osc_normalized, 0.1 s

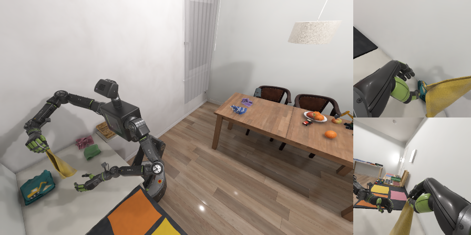R 486 -134 1156, -10 69 -72, 40 69 60, 0, tips 16 47 122, 22 57 125, 3 55 124, -13 51 121, -28 53 109. L 461 65 949, 36 -93 -9, -93 -36 0, 42, tips 15 -19 124, 21 -76 125, 4 -76 125, -13 -76 122, -28 -78 110. Base. Camera 454 885 1774, -65 -49 -58, -59 81 -4

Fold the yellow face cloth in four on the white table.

[0.001, -0.002, -0.001, 0.000, 0.000, 0.000, 1.00, 0.000, 0.000, 0.000, 0.000, 0.000, 0.000, 0.000, 0.000, 0.000, 0.000, 0.000, 0.000, 0.000, 0.000, 0.000, 0.057, -0.091, 0.001, 0.000, 0.000, 0.000, 0.24, 0.000, 0.011, 0.004, 0.000, 0.008, 0.000, 0.000, 0.018, 0.004, 0.000, 0.000, 0.000, 0.000, 0.000, 0.000, 0.000, 0.000, 0.000]
